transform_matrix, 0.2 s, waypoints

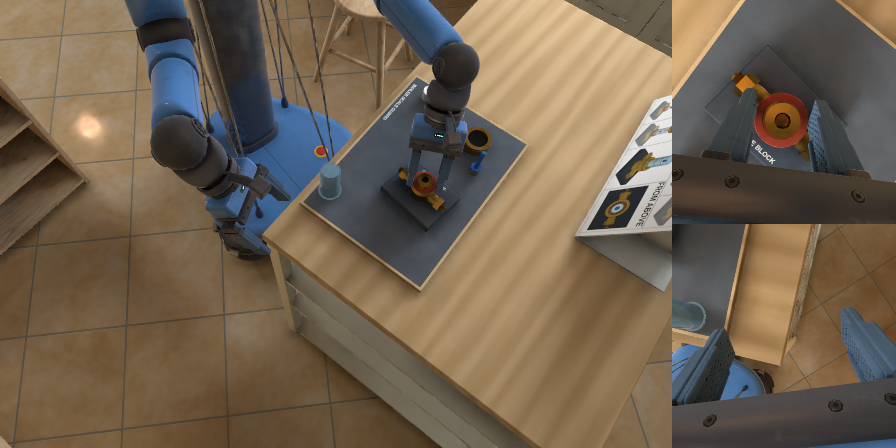R 502 -283 150, 43 30 -85, 57 -82 0, 94. L 587 10 90, 32 -38 -87, -77 -64 0, 46. Base. Camera 838 -433 956, -30 27 -92, 62 78 2
right matrix: 0.699 0.574 0.427 0.502 0.491 -0.819 0.297 -0.283 0.520 0.001 -0.854 0.150; gripper: 0.094
left matrix: 0.554 -0.768 0.321 0.587 -0.665 -0.640 -0.385 0.010 0.501 0.000 -0.865 0.090; gripper: 0.046
base: 0.000 0.000 0.000

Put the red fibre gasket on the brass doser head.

right matrix: 0.700 0.573 0.426 0.502 0.492 -0.820 0.294 -0.283 0.518 0.004 -0.855 0.151
left gripper: 0.062
base: 0.000 -0.001 0.000
